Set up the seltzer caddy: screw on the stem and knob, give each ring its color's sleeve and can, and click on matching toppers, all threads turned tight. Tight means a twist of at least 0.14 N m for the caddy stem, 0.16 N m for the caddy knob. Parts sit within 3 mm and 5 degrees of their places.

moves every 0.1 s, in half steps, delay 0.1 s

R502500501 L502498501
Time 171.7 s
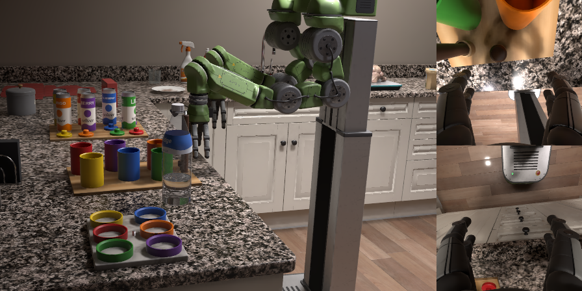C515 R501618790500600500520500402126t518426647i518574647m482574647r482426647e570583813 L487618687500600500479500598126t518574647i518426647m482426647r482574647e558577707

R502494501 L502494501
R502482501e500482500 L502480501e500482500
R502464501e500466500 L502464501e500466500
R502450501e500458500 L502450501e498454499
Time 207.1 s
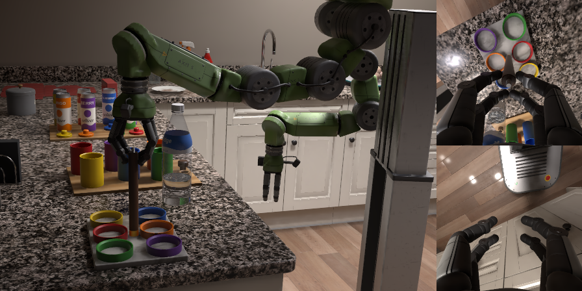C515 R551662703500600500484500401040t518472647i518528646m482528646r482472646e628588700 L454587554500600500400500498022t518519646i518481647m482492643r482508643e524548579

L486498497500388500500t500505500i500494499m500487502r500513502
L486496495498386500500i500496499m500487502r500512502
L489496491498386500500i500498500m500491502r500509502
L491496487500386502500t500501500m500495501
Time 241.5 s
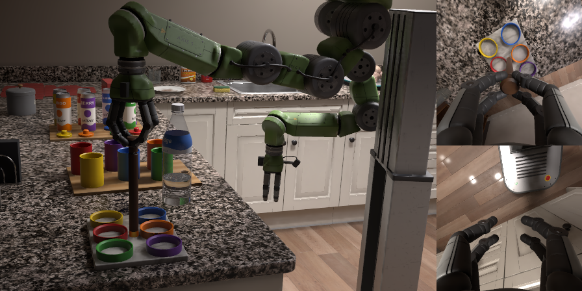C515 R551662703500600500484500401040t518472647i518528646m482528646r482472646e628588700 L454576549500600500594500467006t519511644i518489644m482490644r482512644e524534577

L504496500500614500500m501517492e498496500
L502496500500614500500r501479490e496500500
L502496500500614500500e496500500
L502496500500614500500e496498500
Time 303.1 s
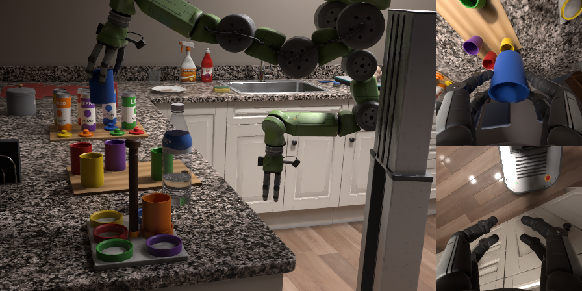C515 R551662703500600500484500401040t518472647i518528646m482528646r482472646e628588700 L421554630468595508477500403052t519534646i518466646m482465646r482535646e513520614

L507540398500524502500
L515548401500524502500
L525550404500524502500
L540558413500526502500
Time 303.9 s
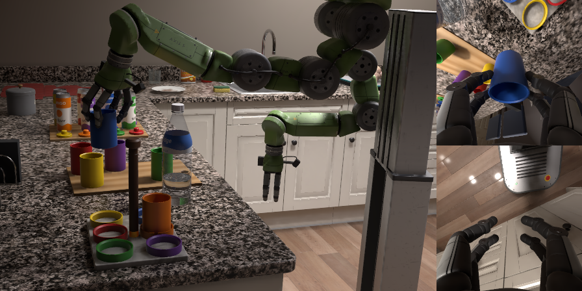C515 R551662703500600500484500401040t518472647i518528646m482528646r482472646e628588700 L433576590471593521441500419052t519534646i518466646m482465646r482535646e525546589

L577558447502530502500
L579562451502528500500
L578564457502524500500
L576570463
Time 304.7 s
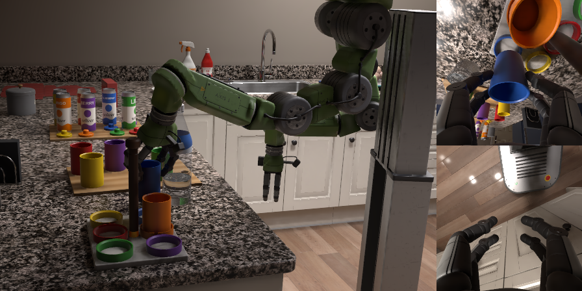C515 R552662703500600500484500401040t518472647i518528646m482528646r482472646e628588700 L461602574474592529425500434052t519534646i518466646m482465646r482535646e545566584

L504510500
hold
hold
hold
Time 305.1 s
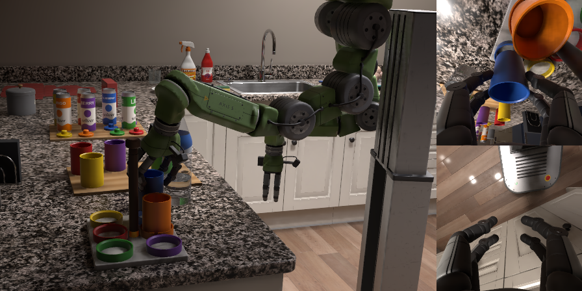C515 R551662703500600500484500401040t518472647i518528646m482528646r482472646e628588700 L462607573474592529425500434052t519534646i518466646m482465646r482535646e547568585

hold
hold
L502498504
hold
hold
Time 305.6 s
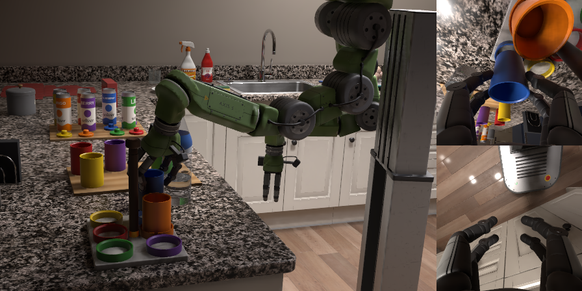C515 R552662703500600500484500401040t518472647i518528646m482528646r482472646e628588700 L462607574474592529425500434052t519534646i518466646m482465646r482535646e547568585

hold
L504518498
L506536497
L506540497
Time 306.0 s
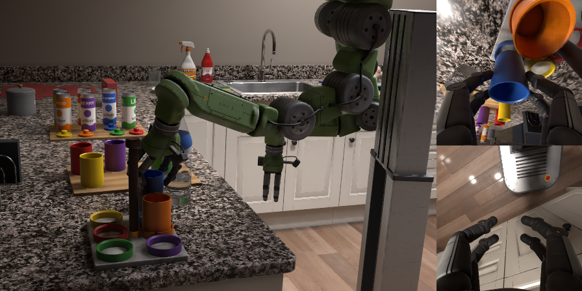C515 R551662703500600500484500401040t518472647i518528646m482528646r482472646e628588700 L462608574474592529425500434052t519534646i518466646m482465646r482535646e547569585

L502528500500500502500
L502516502
hold
hold
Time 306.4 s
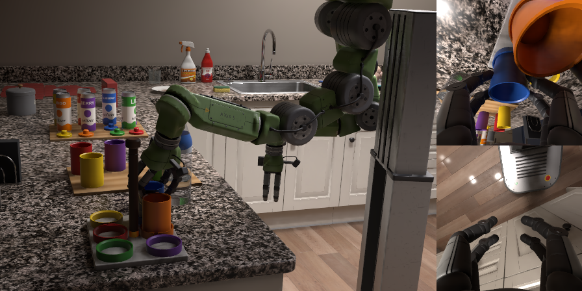C515 R551662703500600500484500401040t518472647i518528646m482528646r482472646e628588700 L462615573474592529425499434052t519534646i518466646m482465646r482535646e548571585

hold
Lt500493499i499511498m499513498r499488498
Lt500498500i500504500m500504500r500496500
Lt500501500i500499500m500499500r500501500
Lt500501500i500499500m500499500r500501500
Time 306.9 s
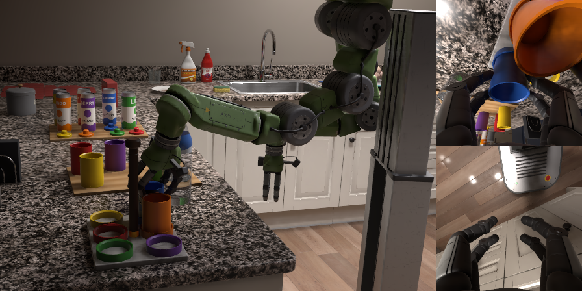C515 R551662703500600500484500401040t518472647i518528646m482528646r482472646e628588700 L462615573474592529425499434055t519536646i518465646m482463647r482537647e548571585

Lt500501500i500498500m500498500r500501500
L502500500t500502500i500498500m500498500r500502500
Lt500506500i500494500m500494500r500505500
Lt500506500i500493500r500506500
Li500495500r500504500
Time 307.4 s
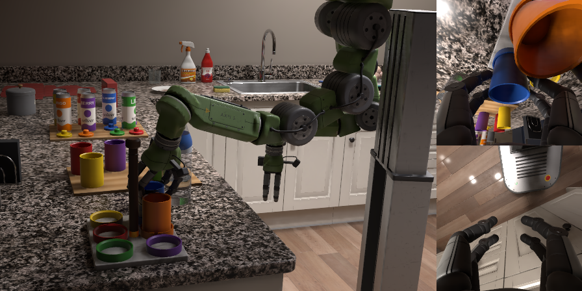C515 R551662703500600500484500401040t518472647i518528646m482528646r482472646e628588700 L462615573474592529425499434063t519540646i518461646m482459647r482540647e548572585

hold
hold
hold
L502494500
L502470502500496500500
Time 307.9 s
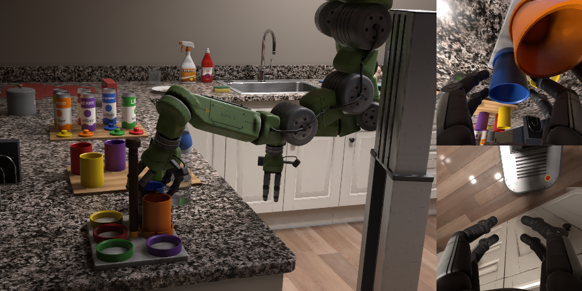C515 R551662703500600500484500401040t518472647i518528646m482528646r482472646e628588700 L462615573474592529425499434069t519542646i518458646m482457647r482543647e548572585

L504444502500488500500
L505422507498466498500
L503412510496440496500
L489406513497426494500
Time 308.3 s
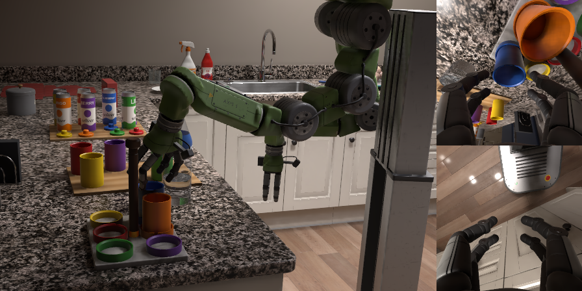C515 R551662703500600500484500401040t518472647i518528646m482528646r482472646e628588700 L462603574470593523438499422069t519542646i518458646m482457647r482543647e549569586

L471408511497424492500
L457412508499424492500
L449416507499424492500
L445418507501424492500
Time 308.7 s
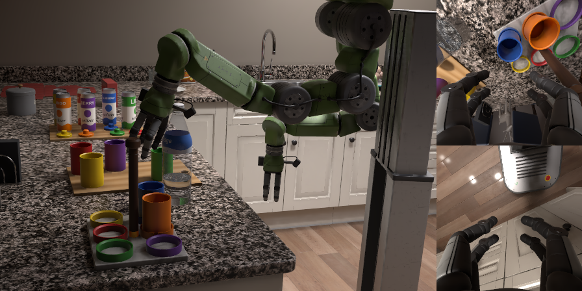C515 R552662703500600500484500401040t518472647i518528646m482528646r482472646e628588700 L454582575468595501495500400069t519542646i518458646m482457647r482543647e542556591

L443418509501422494500e428422515
L442418515500422496500
L444416521500422498500
L447416525502424500500
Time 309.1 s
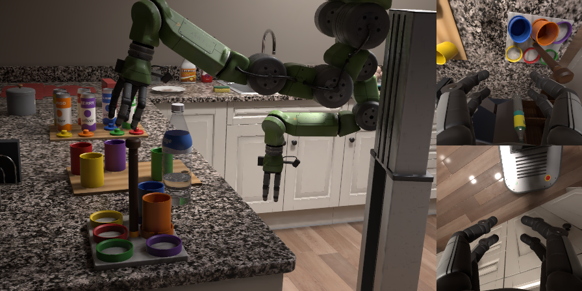C515 R551662703500600500484500401040t518472647i518528646m482528646r482472646e628588700 L443568577475596488543499410069t519542646i518458646m482457647r482543647e530543594

L456418524502428500500
L466432519502442500500
L479454512500456502500e465440513
L489494507500460502500e473484510
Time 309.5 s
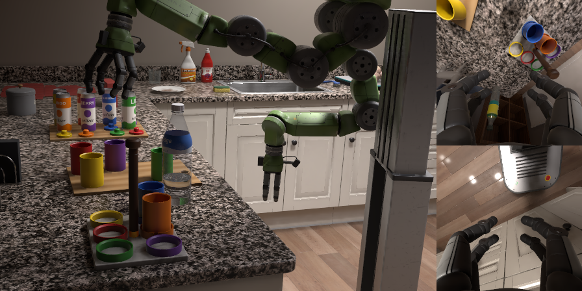C515 R551662704500600500484500401040t518472647i518528646m482528646r482472646e628588700 L434553581485597479579499439069t519542646i518458646m482457647r482543647e518520598

L494530503502460502500e479508506
L498548500502460500500e486518503
L500544500502464500500e488516501
L502528500502478500500e494510501
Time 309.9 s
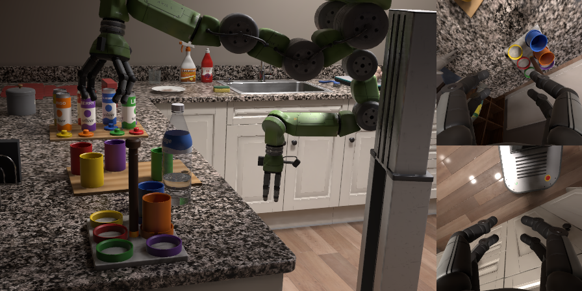C515 R552662703500600500484500401040t518472647i518528646m482528646r482472646e628588700 L433559581492597476594499465069t519542646i518458646m482457647r482543647e513519599

Le498504500
hold
L504496500500500502500
hold
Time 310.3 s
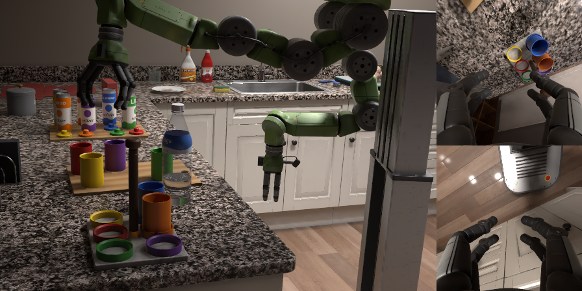C515 R552662703500600500484500401040t518472647i518528646m482528646r482472646e628588700 L433561581493597476596500471069t519542646i518458646m482457647r482543647e512520599

hold
hold
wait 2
L504500500
hold
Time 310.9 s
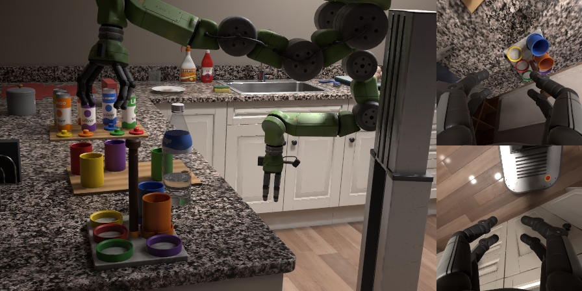C515 R551662703500600500484500401040t518472647i518528646m482528646r482472646e628588700 L433562581492597476596500471069t519542646i518458646m482457647r482543647e512520599

hold
hold
B502499496
L502498500 B507497484
B515493467
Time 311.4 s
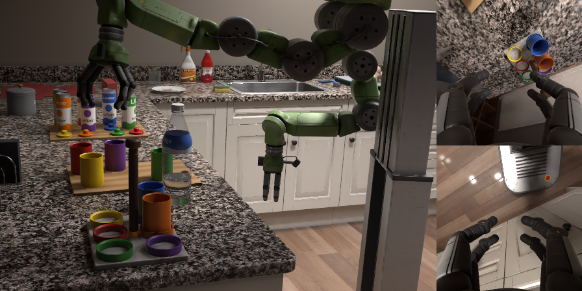C515 R552662704500600500484500401040t518472647i518528646m482528646r482472646e628588700 L433562582492597476596501470069t519542646i518458646m482457647r482543647e512520600

B522489451
B528486440
B531485432
B532484430
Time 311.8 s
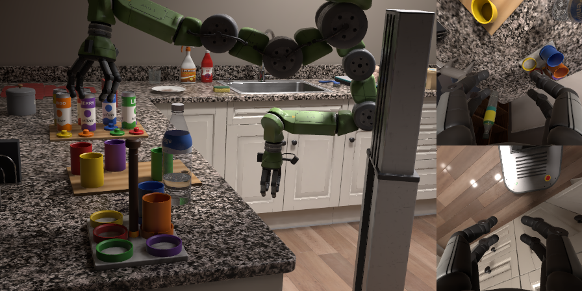C515 R551662715500600501471500404040t518472647i518528646m482528646r482472646e626588702 L418561609489597478591501459069t519542646i518458646m482457647r482543647e498520618

B530485434
B526487442
B520490454
B513493469
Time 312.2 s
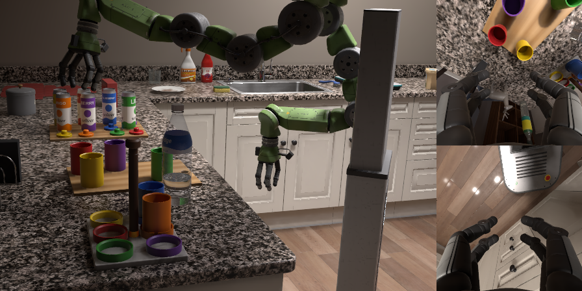C515 R552663735500600500452500412040t518472647i518528646m482528646r482472646e623588705 L399562660485597480580500440069t519542646i518458646m482457647r482543647e480520652

hold
hold
hold
hold
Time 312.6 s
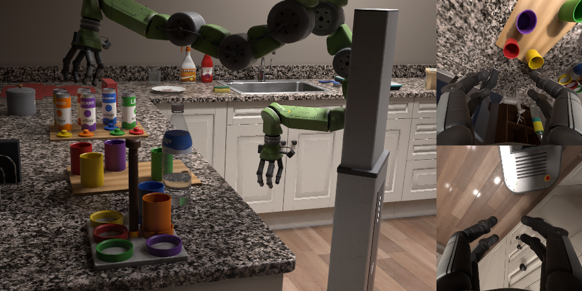C515 R553662738500600500449500414040t518472647i518528646m482528646r482472646e623588706 L398562669484597480578500437069t519542646i518458646m482457647r482543647e479520656

hold
hold
hold
hold
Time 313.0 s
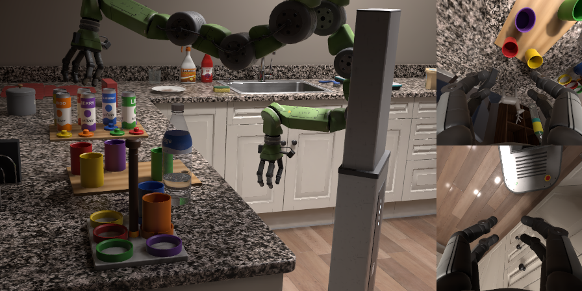C515 R553662738500600500449500414040t518472647i518528646m482528646r482472646e623588706 L398562668484597481578500438069t519542646i518458646m482457647r482543647e478520655

hold
hold
hold
E509500
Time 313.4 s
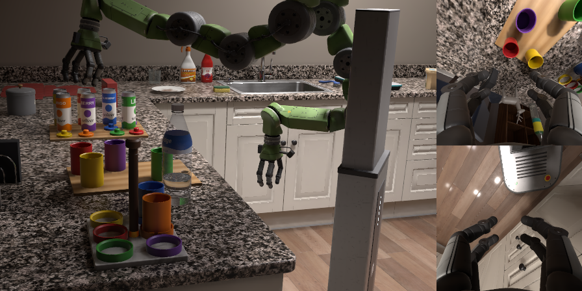C515 R553662738500600500449500414040t518472647i518528646m482528646r482472646e623588706 L398562668484597481578500438069t519542646i518458646m482457647r482543647e479520656

E533501
E564502
E588503
E594504
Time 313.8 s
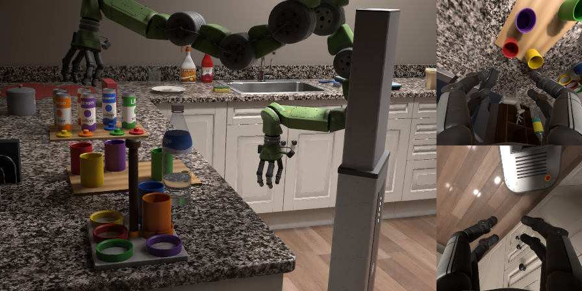C515 R553662738500600500449500414040t518472647i518528646m482528646r482472646e623588706 L398562668484597481578500438069t519542646i518458646m482457647r482543647e478520656

E576503
hold
hold
hold
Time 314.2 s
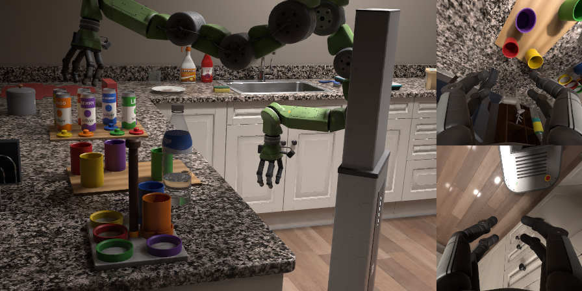C515 R553662738500600500449500414040t518472647i518528646m482528646r482472646e623588706 L398562668484597481578500438069t519542646i518458646m482457647r482543647e478520656

hold
hold
hold
hold
L504520499
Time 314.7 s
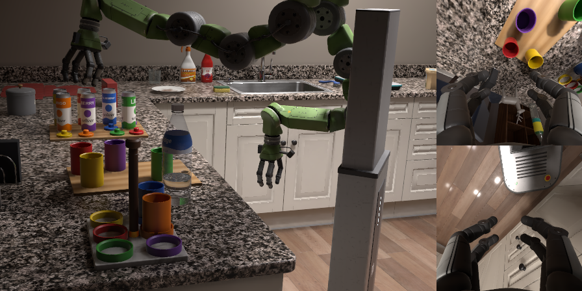C515 R553662738500600500449500414040t518472647i518528646m482528646r482472646e623588706 L398562668484597481578500438069t519542646i518458646m482457647r482543647e478520656

L505544497
L503558496
L503558496
L503560496
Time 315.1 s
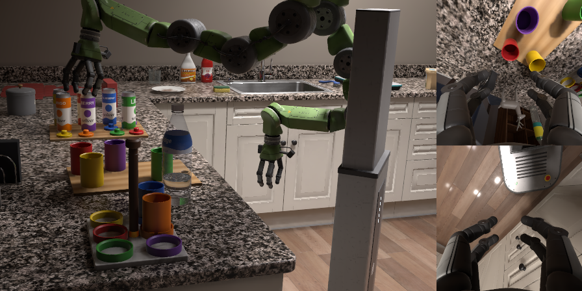C515 R553662738500600500449500414040t518472647i518528646m482528646r482472646e623588706 L398571668484597481578500438069t519542646i518458646m482457647r482543647e479525655

L505558497
L505558497
L505558497
L503558496
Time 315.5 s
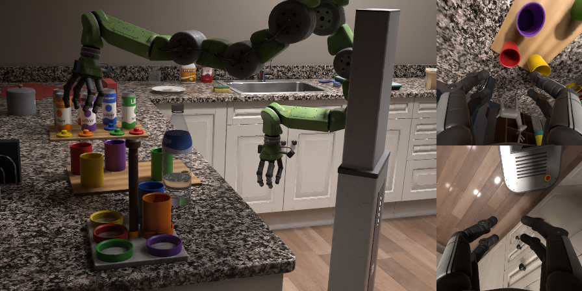C515 R553662738500600500449500414040t518472647i518528646m482528646r482472646e623588706 L398584667484597481578500438069t519542646i518458646m482457647r482543647e480533655

L503558496
L505560497500498500500
L503558496
L503552496
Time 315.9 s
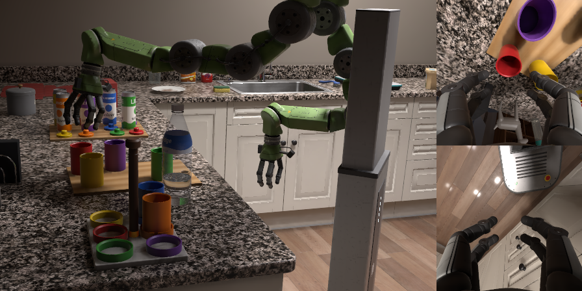C515 R553662738500600500449500414040t518472647i518528646m482528646r482472646e623588706 L398596667485597480579500438069t519542646i518458646m482457647r482543647e481540654

L505544497
L504526499
hold
hold
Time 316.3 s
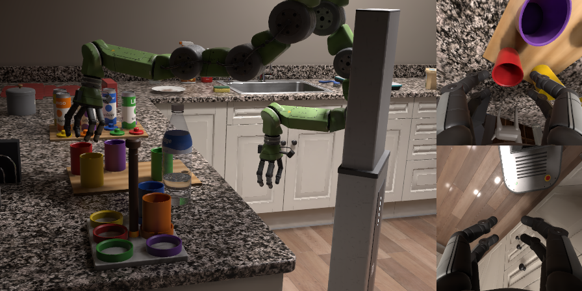C515 R553662738500600500449500414040t518472647i518528646m482528646r482472646e623588706 L398604666485597480579500438069t519542646i518458646m482457647r482543647e481544654

hold
L500514500
L498530500500502500500
L498538500
L500536500
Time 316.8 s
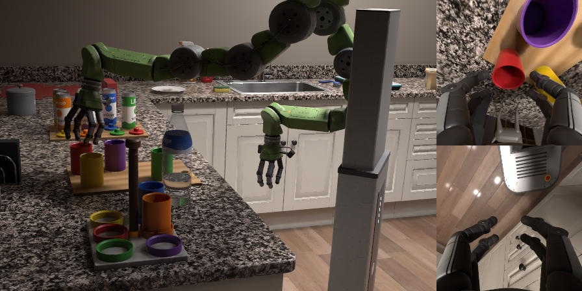C515 R553662738500600500449500414040t518472647i518528646m482528646r482472646e623588706 L398608666485597480578500438069t519542646i518458646m482457647r482543647e481544654

L502532500
L502522500
L502510498
L504502499
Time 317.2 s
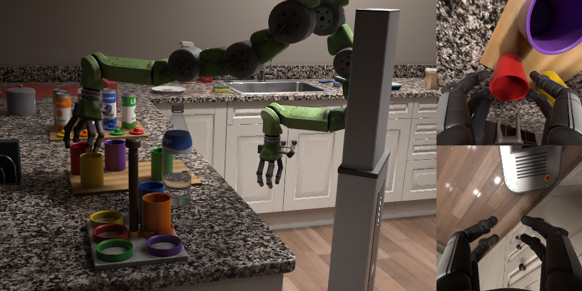C515 R553662738500600500449500414040t518472647i518528646m482528646r482472646e623588706 L397614666485597480578500438069t519542646i518458646m482457647r482543647e480546654

hold
hold
Lt500497500i500503500m500503500r500497500
Lt500491500i500509500m500508500r500492500
Lt500488500i500512500m500512500r500488500
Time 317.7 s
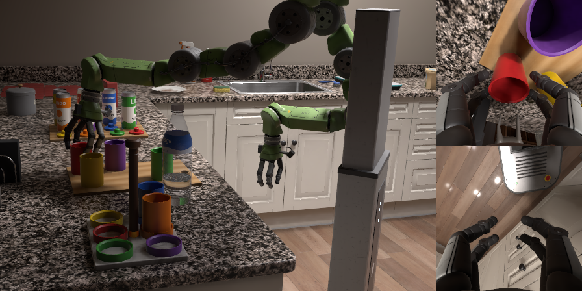C515 R553662738500600500449500414040t518472647i518528646m482528646r482472646e623588706 L398615666484597481578500438068t519542646i518458646m482457647r482542647e480546654

Lt500489500i500511500m500512500r500488500
Lt500498500i500504500m500505500r500495500
Lt500495499i500511498m500511498r500489498
Lt500490498i500517496m500518496r500483496
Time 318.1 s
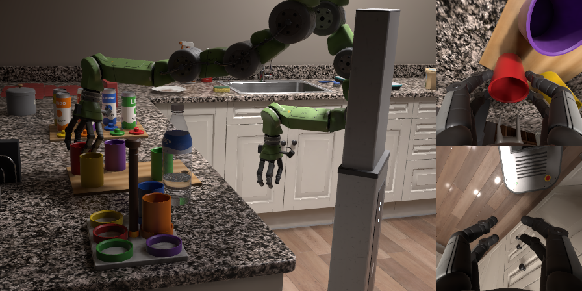C515 R553662738500600500449500414040t518472647i518528646m482528646r482472646e623588706 L398615666484597481578500438053t519534647i518465647m482464647r482536647e480546654

hold
Lm500516496
hold
hold
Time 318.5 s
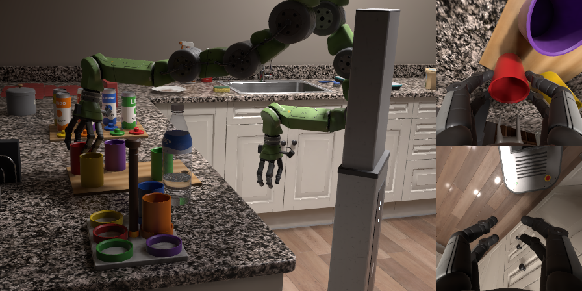C515 R553662738500600500449500414040t518472647i518528646m482528646r482472646e623588706 L398615666484597481578500438051t519533647i518466646m482465646r482535647e480546654

L502468498500494500500
L502436500500488500500e495476503
L502400500500476502500e489458506
L506378501498468502500
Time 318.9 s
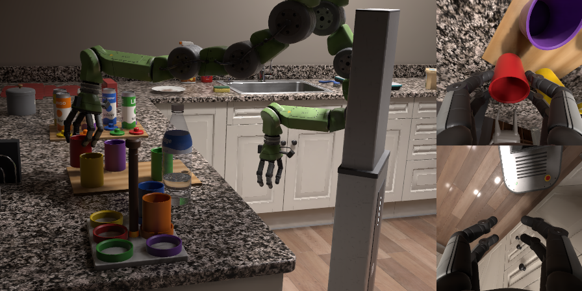C515 R553662738500600500449500414040t518472647i518528646m482528646r482472646e623588706 L398607666486597480582500442051t519533647i518466646m482466646r482535647e480544654

L507364497498462502500
L510366490496460501500e478418508
Re498504502 L511382474496458501500e482428499
L511402451496456501500e482446486
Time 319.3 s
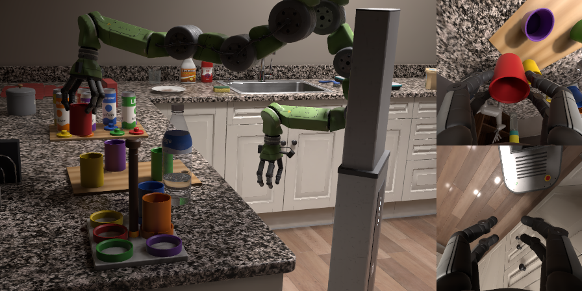C515 R553662738500600500449500414040t518472647i518528646m482528646r482472646e623588706 L399577664491596474595501470051t519533647i518467646m482466646r482535647e477527656

Re498506502 L516434415494450499500e485460469
L519460390494444499500e488476453
L522484372494438499500e486488443
L523498366494436499500e485496436
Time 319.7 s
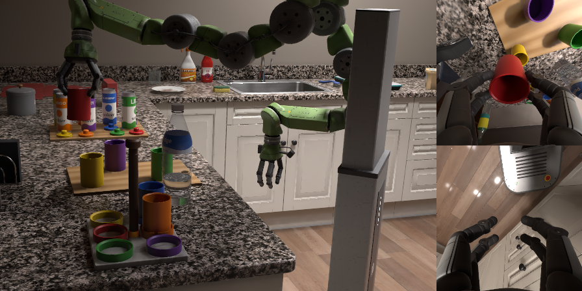C515 R553662738500600500449500414040t518472647i518528646m482528646r482472646e623588706 L401568647501595469600500503050t519533647i518467646m482466646r482535647e475522650

Re498502502 L527508367494436499500e488494435
L529512369496436499500e491496431
L532514374498436500500e489496429
L534516374498436500500e490500425
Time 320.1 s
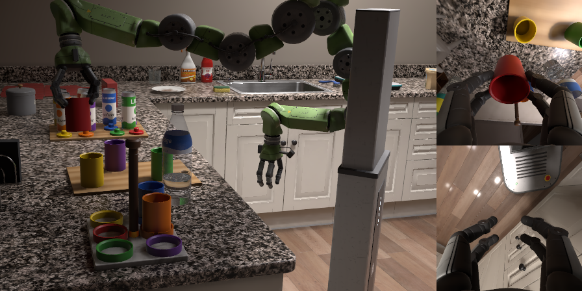C515 R553662738500600500449500414040t518472647i518528646m482528646r482472646e623588706 L407570619516594471588500548050t519533647i518467646m482466646r482535647e474521636

L536518374500436500500e492498421
L538518375500438502500e499500420
L540518375502438502500t499490497m501514497e503498417
L541518377501436504500e506496416
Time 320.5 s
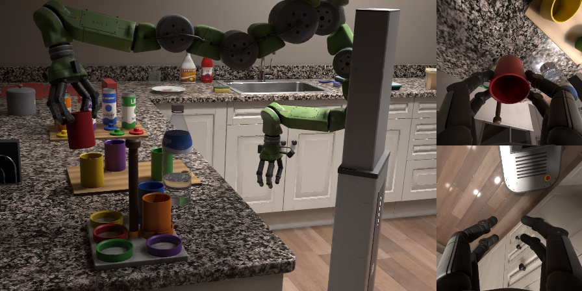C515 R553662738500600500449500414040t518472647i518528646m482528646r482472646e623588706 L414575592527594481557500582050t519533647i518467646m482466646r482535647e473521619

L543518378501436506500e512494415
Re500500502 L547520379501438506500e516506415
L551526381501438506500e524512417
Re500502502 L554532386499438506500e527514420
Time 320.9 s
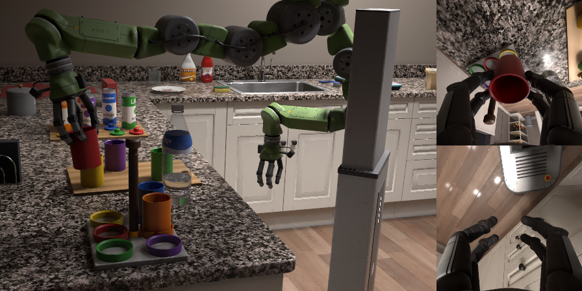C515 R553662738500600500449500414040t518472647i518528646m482528646r482472646e623588706 L424581564529596499507499600050t519533646i518467646m482466646r482534646e476521597

L561544393497438506500
L564554408497442506500
L564574441499458506500
L556584474497476504500
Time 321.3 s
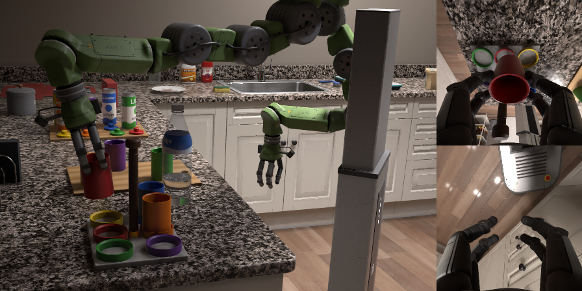C515 R553662737500600500449500414040t518472647i518528646m482528646r482472646e623588706 L436593545524597509467500595050t519533646i518467646m482466646r482534646e484528584

L541580499498490502500
L522558512
L512530512
hold
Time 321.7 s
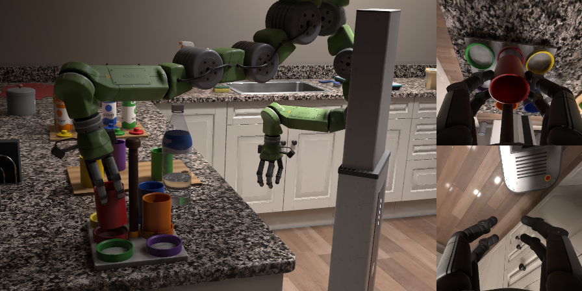C515 R553662738500600500449500414040t518472647i518528646m482528646r482472646e623589706 L442606545523597509463500593050t519533646i518467646m482466646r482534646e490540585

hold
hold
hold
Li501515497m501514498r501484496
hold
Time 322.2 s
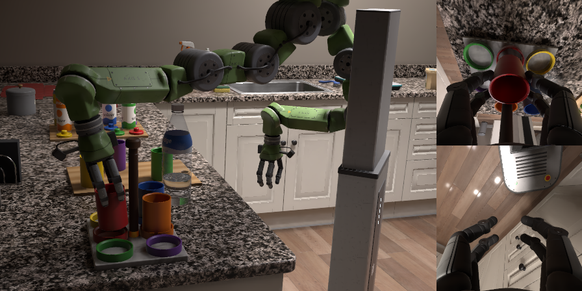C515 R553662738500600500449500414040t518472647i518528646m482528646r482472646e623589706 L442606545523597509463500593050t519533646i518467646m482466646r482534646e490540585

L503496505
L503496505i501515497m501515497r501485497
hold
hold
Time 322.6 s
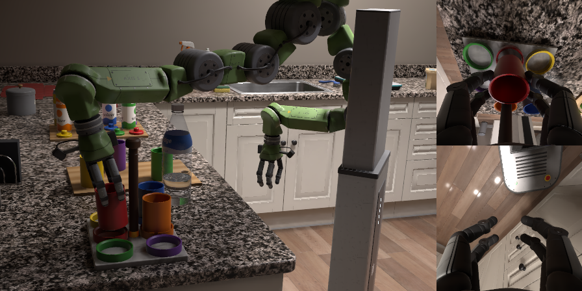C515 R553662738500600500449500414040t518472647i518528646m482528646r482472646e623589706 L442606546523597509463500593050t519533646i518467646m482465646r482534646e490540586

L502506500499500506500
L502514500496500511500
L502524502496500511500i501515497m501515497r501485497
L502528502i501515497m501515497r501485497
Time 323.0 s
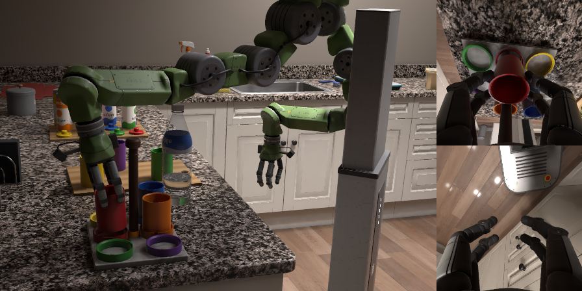C515 R553662738500600500449500414040t518472647i518528646m482528646r482472646e623589706 L441608545519598508463500593050t519533646i518467646m482466646r482534646e492544586

L504526501i501515497m501515497r501485497
L504520501i501515497m501515497r501485497
L502510500i501515497m501515497r501485497
Li501515497m501515497r501485497
